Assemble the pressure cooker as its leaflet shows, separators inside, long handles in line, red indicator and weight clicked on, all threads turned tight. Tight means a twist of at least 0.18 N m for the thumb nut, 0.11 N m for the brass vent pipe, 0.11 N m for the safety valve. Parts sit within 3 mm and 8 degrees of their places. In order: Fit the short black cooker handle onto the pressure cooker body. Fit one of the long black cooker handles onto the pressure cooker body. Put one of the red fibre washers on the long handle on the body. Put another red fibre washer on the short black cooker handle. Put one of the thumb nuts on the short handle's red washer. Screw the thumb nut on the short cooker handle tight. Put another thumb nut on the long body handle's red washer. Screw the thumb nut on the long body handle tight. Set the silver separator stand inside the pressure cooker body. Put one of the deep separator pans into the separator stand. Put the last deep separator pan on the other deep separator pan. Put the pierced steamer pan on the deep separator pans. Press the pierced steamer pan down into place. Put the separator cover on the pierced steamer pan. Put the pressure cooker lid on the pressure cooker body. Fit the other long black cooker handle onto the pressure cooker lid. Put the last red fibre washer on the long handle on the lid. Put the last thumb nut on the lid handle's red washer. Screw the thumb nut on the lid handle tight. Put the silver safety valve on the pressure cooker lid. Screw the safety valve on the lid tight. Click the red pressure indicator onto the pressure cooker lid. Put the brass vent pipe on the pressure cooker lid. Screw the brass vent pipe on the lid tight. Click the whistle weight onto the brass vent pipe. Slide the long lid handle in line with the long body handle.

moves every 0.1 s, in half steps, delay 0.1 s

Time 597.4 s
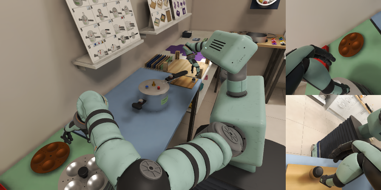C535 R594655537500600500535500406041t512513604i520566605m505567605e623594502 L432621353500600500599500490059t512496604i518425605m503424605e493577285

R501526496
R502540494
R501544496
R501534496
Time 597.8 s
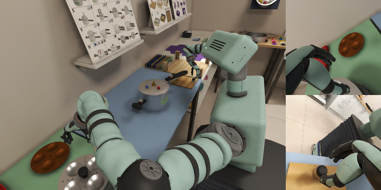C535 R594663537500600500535500406041t512513604i520566605m505567605e622596502 L432622353500600500599500490059t512496604i518425605m503424605e493577285

R501520496
R501512496500498500500
R501512498
R501508498
